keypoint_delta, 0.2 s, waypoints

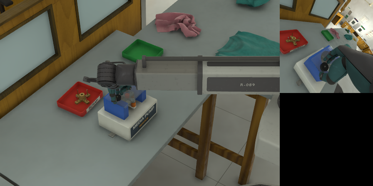R -109 1160 1257, 1 100 -1, 29 0 96, 38, tips 15 21 122, 23 74 123, 6 74 123, -8 31 73, -18 32 66. Base. Camera 1337, -1 67 74, 100 2 0

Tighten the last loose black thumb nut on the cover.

R502500500525500503469500496t500500500i500500500m500500500r499501503l500500502 B500500500
